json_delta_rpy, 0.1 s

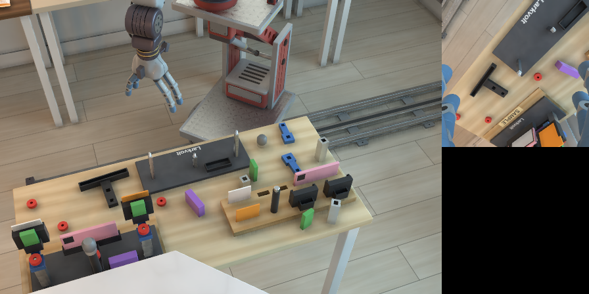R 742 96 306, 0 0 -100, 0 100 0, 126, tips 18 -74 147, 18 74 147, -18 74 147, -18 -74 147. Base. Camera 1639 779 1311, -60 -31 -74, -46 89 0

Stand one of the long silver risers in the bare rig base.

{"base": {"forward": 3.1, "left": -2.5, "turn_left": 0.8}}
